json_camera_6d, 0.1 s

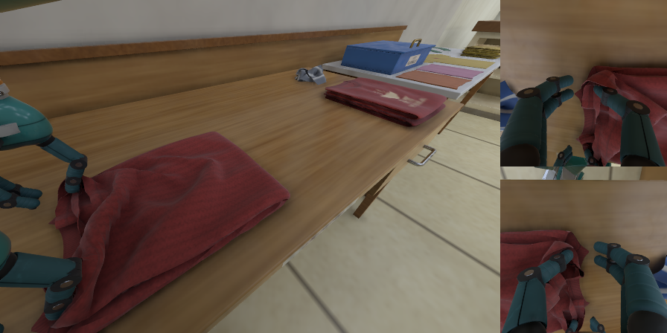R -217 150 158, -9 79 61, -79 31 -52, 30, tips 0 -24 146, 12 23 147, -12 23 146. L -327 39 276, -10 79 60, 81 -29 51, 30, tips 0 24 145, 12 -23 146, -12 -23 146. Base. Head 0 42. Camera 1052, 0 -74 -67
{"right": {"position": [-0.217, 0.150, 0.158], "rotation": [0.602, 0.533, -0.594, -0.793, 0.312, -0.524], "gripper": 0.030, "thumb": [0.000, -0.024, 0.146], "index": [0.012, 0.023, 0.147], "middle": [-0.012, 0.023, 0.146]}, "left": {"position": [-0.327, 0.039, 0.276], "rotation": [-0.580, -0.536, 0.614, 0.808, -0.287, 0.514], "gripper": 0.030, "thumb": [0.000, 0.024, 0.145], "index": [0.012, -0.023, 0.146], "middle": [-0.012, -0.023, 0.146]}, "base": [0.000, 0.000, 0.000], "head": [-0.001, 0.733]}

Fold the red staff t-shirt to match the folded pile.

{"right": {"position": [-0.224, 0.156, 0.151], "rotation": [0.603, 0.532, -0.595, -0.786, 0.267, -0.557], "gripper": 0.030, "thumb": [0.000, -0.024, 0.145], "index": [0.012, 0.023, 0.147], "middle": [-0.012, 0.023, 0.146]}, "left": {"position": [-0.337, 0.042, 0.273], "rotation": [-0.581, -0.538, 0.611, 0.802, -0.247, 0.544], "gripper": 0.030, "thumb": [0.000, 0.024, 0.145], "index": [0.012, -0.023, 0.146], "middle": [-0.012, -0.023, 0.146]}, "base": [0.000, 0.000, 0.000], "head": [-0.001, 0.733]}
